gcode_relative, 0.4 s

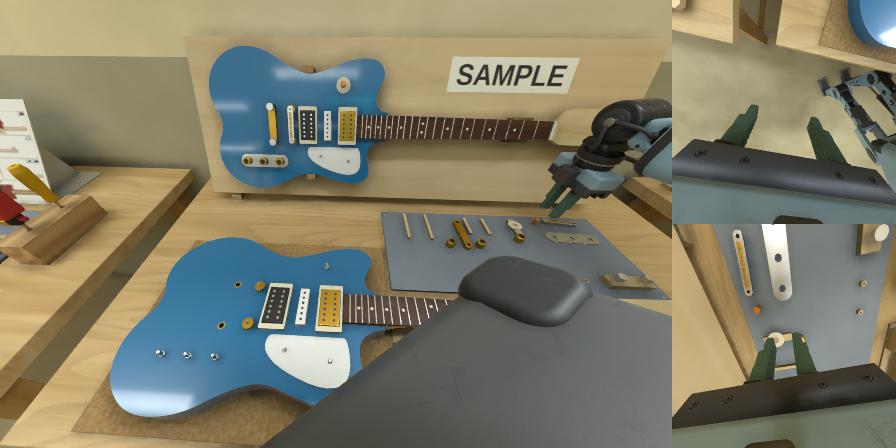R 259 -713 942, -1 0 -100, -84 54 1, 24. L 354 400 1031, 0 0 -100, -59 -81 0, 70. Base. Head -32 45. Camera 186 -43 1304, 60 -37 -71, -53 -85 0

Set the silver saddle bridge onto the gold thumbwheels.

T1 G91 G1 X-18.7 Y-86.6 Z-15.6 A-0.2 B0.1 C-7.3 S23.7
T2 G91 G1 X0.0 Y0.0 Z0.0 A0.0 B0.0 C0.0 S69.1
